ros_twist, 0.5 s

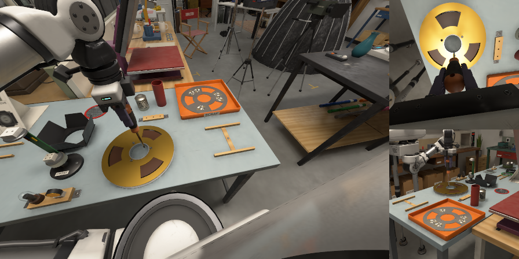R 562 53 193, 1 0 -100, 100 -9 1, 31. Base. Camera 242 -28 455, 61 -23 -76, -36 -93 0

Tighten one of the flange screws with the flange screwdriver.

twist: {linear: {x: -0.006, y: -0.038, z: -0.014}, angular: {x: 0.00, y: 0.00, z: -0.07}}
gripper: {position: 0.022}
cmd_vel: {linear: {x: 0.000, y: 0.000}, angular: {z: 0.000}}
